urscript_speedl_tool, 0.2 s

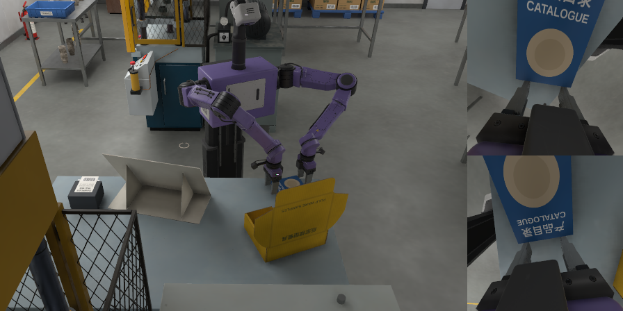R 190 1200 1497, -1 100 -1, 35 0 -94, 60. L 354 1199 1560, 1 100 2, -35 -1 94, 60. Base. Camera 2047, 1 56 83, 100 -1 0

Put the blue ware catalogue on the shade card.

speedl(in_tool([0.001, 0.003, -0.189, 0.00, 0.00, 0.00]), a=5) # right
rq_move(93) # right
speedl(in_tool([0.003, -0.001, -0.190, 0.00, 0.00, 0.00]), a=5) # left
rq_move(93) # left
set_base([0.000, 0.000, 0.00])
